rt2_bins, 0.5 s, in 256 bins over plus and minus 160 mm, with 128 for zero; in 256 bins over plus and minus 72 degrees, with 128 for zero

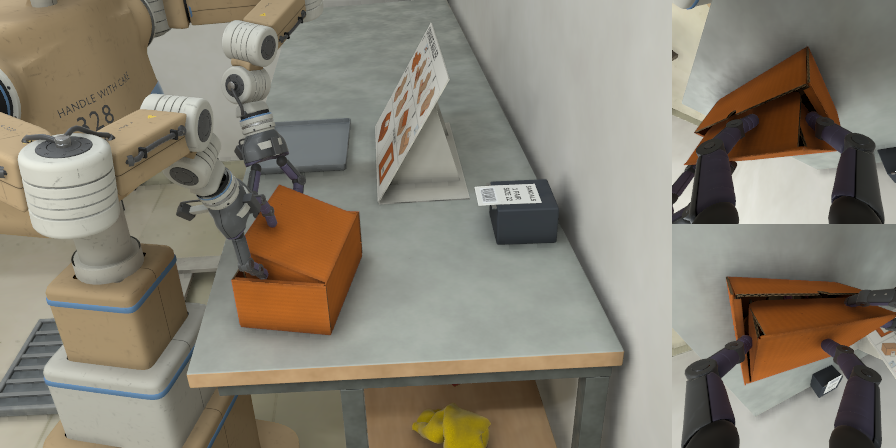R 352 -66 131, 17 44 -88, -9 90 43, 80, tips 0 -44 146, 0 52 146. L 328 85 111, 28 -31 -91, 50 85 -14, 54, tips 0 33 145, 0 -38 146. Base. Camera 761 -977 726, -26 83 -49, 96 25 -8

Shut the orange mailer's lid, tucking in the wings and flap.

0 127 130 125 120 126 130 66 128 120 128 128 131 127 109 146 144 129 131 126 128 128 131 128 128 122 128 128 128 128
